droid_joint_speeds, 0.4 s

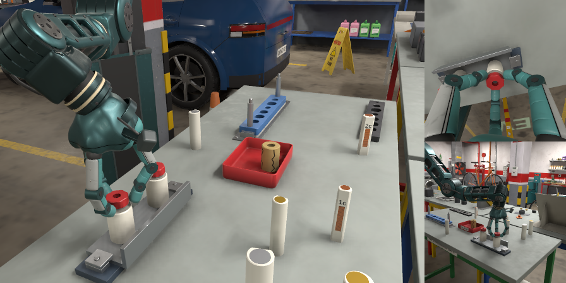R joints 45 36 60 39 -109 76, 458 -286 947, 1 0 -100, -38 -93 0, 35, tips 0 -25 152, 22 13 152, -23 13 152. Torso joints 803. Base. Camera 894 -466 1246, -69 59 -42, 66 75 -2

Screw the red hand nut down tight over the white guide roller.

[0.02, -0.13, 0.23, 0.06, 0.21, 0.44, 0.91, 0.000, 0.039, -0.017, -0.048, -0.028, -0.026, 0.048, -0.028, -0.026, 0.000, 0.000, 0.000, 0.000]
